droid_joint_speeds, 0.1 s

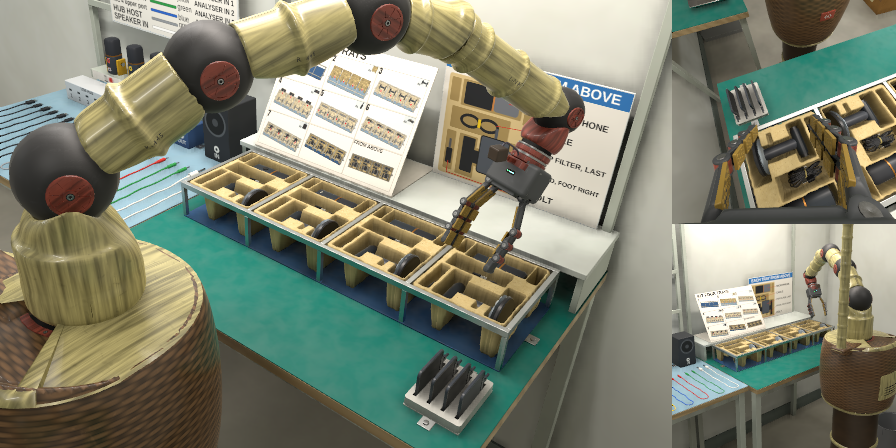R joints 29 57 8 57 -5 90 -8, 580 -326 184, -52 18 -84, 33 95 0, 84. Torso joints 284. Base. Camera -349 -710 825, 69 50 -52, 61 -79 4

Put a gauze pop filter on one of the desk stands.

[-0.21, -0.01, 0.14, 0.20, -0.70, 0.00, -0.71, 0.28, 0.000, 0.000, 0.000, 0.00]
